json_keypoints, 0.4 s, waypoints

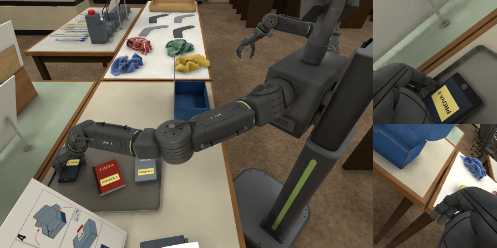R 446 -264 157, -7 5 -100, 71 71 -1, 44, tips 13 11 104, 18 68 105, 3 68 105, -11 69 102, -23 70 92. L 495 712 17, 7 -5 -100, -64 -77 -1, 67, tips 12 -2 104, 18 -85 106, 3 -78 105, -11 -77 102, -23 -78 91. Base. Camera -149 768 642, 54 -53 -65, -69 -72 1
{"right": {"points": [454.6, -269.4, 276.5, 423.5, -286.4, 157.5, 469.1, -240.7, 156.5], "thumb": [12.6, 11.0, 104.2], "index": [17.6, 68.1, 105.3], "middle": [3.2, 67.9, 105.0], "ring": [-10.6, 68.9, 101.7], "little": [-23.1, 70.2, 91.6]}, "left": {"points": [486.8, 717.1, 136.3, 467.5, 678.2, 16.3, 523.1, 745.0, 17.2], "thumb": [12.4, -2.0, 104.5], "index": [17.9, -85.2, 105.6], "middle": [3.2, -78.0, 105.1], "ring": [-10.8, -77.4, 101.9], "little": [-23.3, -77.5, 90.8]}, "base": [0.0, 0.0, 0.000]}

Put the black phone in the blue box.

{"right": {"points": [454.4, -269.4, 276.6, 423.3, -286.3, 157.5, 469.0, -240.6, 156.7], "thumb": [12.6, 10.2, 104.4], "index": [17.7, 68.7, 105.4], "middle": [3.2, 67.8, 104.9], "ring": [-10.7, 69.3, 101.8], "little": [-23.1, 70.3, 91.6]}, "left": {"points": [486.7, 717.1, 136.4, 471.0, 682.6, 16.4, 519.4, 740.7, 17.2], "thumb": [12.4, -9.8, 104.5], "index": [17.9, -87.2, 104.5], "middle": [3.3, -70.3, 105.1], "ring": [-10.8, -69.5, 101.9], "little": [-23.1, -70.6, 91.5]}, "base": [0.0, 0.1, 0.000]}
